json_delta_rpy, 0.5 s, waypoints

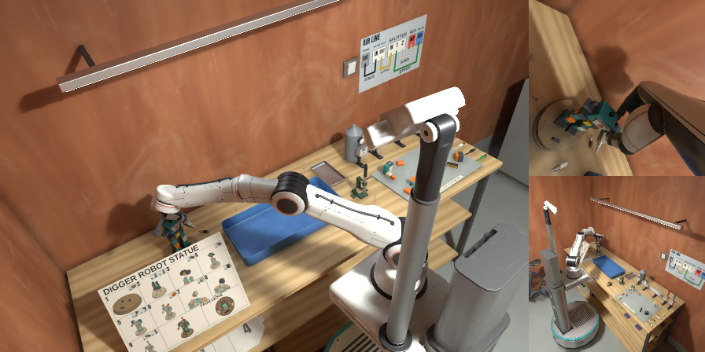R 772 432 183, 14 -38 -91, 95 31 1, 17, tips 22 40 176, 21 92 179, 9 63 91, -14 60 80, -31 59 73. Base. Camera -339 650 1251, 66 -37 -65, -58 -81 -12

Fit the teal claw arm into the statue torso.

{"arm": {"position": {"x": -4.0, "y": -12.6, "z": 43.7}, "rotation": {"roll": 0.4, "pitch": -0.1, "yaw": -0.4}, "grip": 0.17, "thumb": {"thumb_x": -1.1, "thumb_y": -5.0, "thumb_z": 0.0}, "index": {"index_x": -0.4, "index_y": 5.3, "index_z": -0.7}, "middle": {"middle_x": -0.7, "middle_y": -1.8, "middle_z": 11.3}, "ring": {"ring_x": 0.1, "ring_y": -2.0, "ring_z": 9.5}, "little": {"little_x": 1.2, "little_y": -2.7, "little_z": 8.8}}}
